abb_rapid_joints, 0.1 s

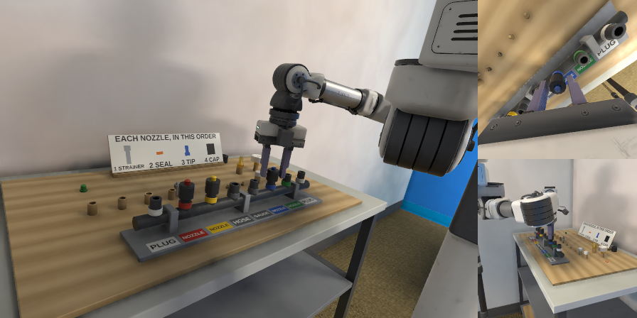R joints 70 91 -78 144 -80 97 -79, 526 10 104, 0 0 -100, -45 -89 0, 37. Torso joints 586. Base. Camera 76 496 312, 74 -61 -28, -60 -79 14
MoveAbsJ [69.5,90.5,-77.6,143.6,-79.9,96.9,-78.6], vmax, fine, tool0;
g_MoveTo 37.5;
Set_torso [586.3];
Set_base [0.0,0.0,0.0];

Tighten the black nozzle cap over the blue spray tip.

MoveAbsJ [69.5,91.1,-77.9,143.7,-79.9,96.4,-107.5], vmax, fine, tool0;
Set_torso [587.4];
Set_base [-0.1,-0.1,0.0];
